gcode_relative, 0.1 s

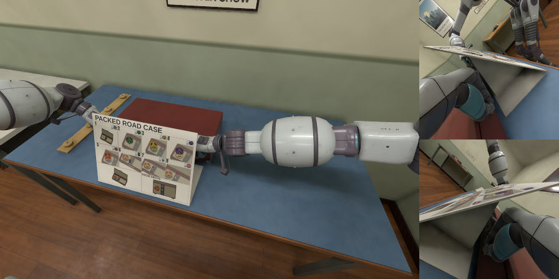R 591 210 85, 22 36 -91, 3 92 38, 0, tips 22 46 152, 26 63 153, 9 55 80. L 590 570 85, 18 -20 -96, 20 97 -16, 0, tips 22 -50 151, 26 -66 153, 9 -56 79. Base. Head 15 48. Camera 183 21 660, 65 17 -74, 25 -97 0

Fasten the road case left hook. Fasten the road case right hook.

T1 G91 G1 X-0.2 Y-0.4 Z1.8
T2 G91 G1 X0.6 Y-0.5 Z-0.4
T2 M100 (thumb) 0.0 -0.9 -0.1
